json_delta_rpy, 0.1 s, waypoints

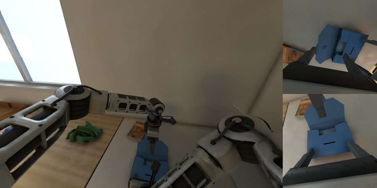R 355 32 49, 68 1 -73, 2 -100 0, 108. L 487 33 104, -4 0 -100, -100 -1 4, 90. Base. Camera 130 18 534, 89 18 -41, 20 -98 0

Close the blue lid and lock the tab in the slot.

{"right": {"position": {"x": -0.6, "y": -0.4, "z": -5.6}, "rotation": {"roll": -0.2, "pitch": 1.7, "yaw": 0.2}}, "left": {"position": {"x": -8.4, "y": 0.1, "z": 13.3}, "rotation": {"roll": 0.0, "pitch": 0.1, "yaw": 0.5}, "grip": 0.28}, "base": {"forward": -0.4, "left": 0.0, "turn_left": 0.0}}
